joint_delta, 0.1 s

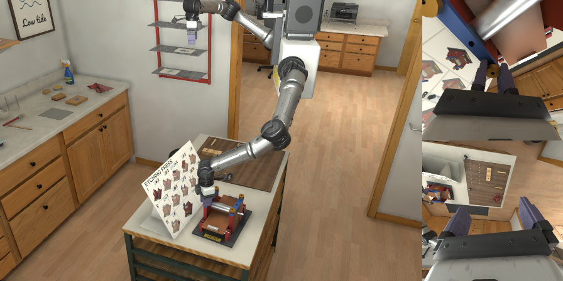R joints 122 21 -99 79 -62 98 -123, 544 -87 699, 0 0 -100, 0 -100 0, 94. L joints 32 67 -59 70 78 -61 -156, 425 598 153, 0 1 -100, -39 92 1, 23. Torso joints 748. Base. Camera 345 1841 1195, 4 -86 -50, -100 -5 1

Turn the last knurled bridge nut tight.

L501500499500501501440515 B500500500
